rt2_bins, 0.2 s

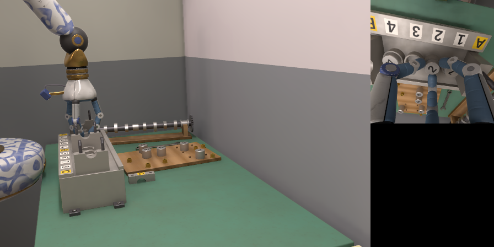R 340 61 107, 0 -1 -100, 34 94 -1, 29, tips 0 -23 146, 20 11 146, -19 11 146. Base. Camera 306 -1027 353, 29 93 -22, 95 -30 -4

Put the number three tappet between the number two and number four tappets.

0 130 129 137 128 128 128 199 128 127 128 129 128 128 126 129 128 128 128 128
